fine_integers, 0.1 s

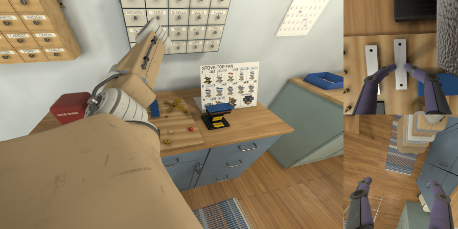R 295 -181 255, 0 0 -100, 0 100 0, 126, tips 0 -74 146, 0 74 147. L -30 601 29, -25 6 -97, 24 97 0, 17, tips 0 17 146, 0 -17 147. Base. Head 65 42. Camera 53 78 520, 31 67 -67, 91 -42 0
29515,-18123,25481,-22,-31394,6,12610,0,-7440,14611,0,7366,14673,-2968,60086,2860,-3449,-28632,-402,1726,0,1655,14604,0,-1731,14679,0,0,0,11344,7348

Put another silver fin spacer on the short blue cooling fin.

29511,-18124,25479,-22,-31394,-1,12610,0,-7436,14613,0,7361,14675,-2953,60089,2788,-3453,-28639,-399,0,0,1055,14404,0,-731,14379,-3,4,-3,11339,7349
